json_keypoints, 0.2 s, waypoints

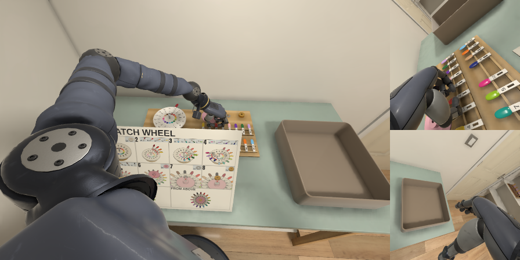R 475 -183 417, 0 0 -100, 100 0 0, 96, tips 15 -12 123, 21 106 124, 4 106 125, -13 107 122, -28 104 102. L 546 322 34, 2 -3 -100, -68 73 -3, 3, tips 17 -34 107, 18 -60 108, 7 -43 74, -9 -41 65, -21 -39 59. Base. Head 43 51. Camera 107 50 644, 46 42 -78, 68 -74 0
{"right": {"points": [475.4, -183.5, 536.7, 417.2, -183.4, 416.8, 533.2, -183.6, 416.7], "thumb": [14.9, -12.0, 123.1], "index": [21.1, 105.6, 124.2], "middle": [3.9, 106.3, 125.3], "ring": [-12.6, 106.7, 121.6], "little": [-28.1, 104.4, 102.2]}, "left": {"points": [543.5, 325.3, 154.2, 538.0, 330.6, 33.9, 553.8, 313.6, 34.6], "thumb": [17.2, -33.6, 106.7], "index": [18.0, -60.2, 108.2], "middle": [6.6, -43.5, 74.4], "ring": [-9.5, -40.5, 65.4], "little": [-21.5, -39.4, 59.1]}, "base": [0.0, 0.0, 0.000], "head": [0.742, 0.897]}

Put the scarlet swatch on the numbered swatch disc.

{"right": {"points": [474.9, -182.9, 537.0, 416.8, -182.8, 417.1, 532.8, -182.9, 417.0]}, "left": {"points": [543.6, 322.0, 150.5, 538.6, 327.0, 30.1, 554.2, 310.2, 31.0], "thumb": [17.2, -33.4, 106.5], "index": [17.7, -60.0, 108.1], "middle": [6.5, -43.6, 74.6], "ring": [-9.5, -40.6, 65.0], "little": [-21.2, -39.5, 58.6]}, "head": [0.740, 0.896]}
